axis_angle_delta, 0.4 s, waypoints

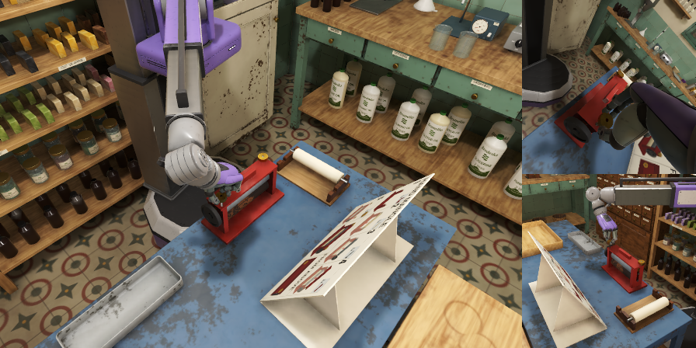R 495 -437 168, 0 -3 -100, 2 100 -3, 22, tips 15 29 122, 24 65 123, 5 65 122, -8 28 64, -17 31 57. Base. Camera 877 -885 852, -35 60 -72, 85 52 2

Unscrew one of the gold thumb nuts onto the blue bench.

position: 1.8 -2.3 -0.1; rotation: 0.00 0.01 -1.00 34.5; gripper: 0.7; thumb: 0.2 1.8 -0.6; index: -0.2 -1.2 -0.3; middle: 0.0 -0.9 -0.3; ring: 0.0 0.0 -0.1; little: 0.0 0.0 0.1
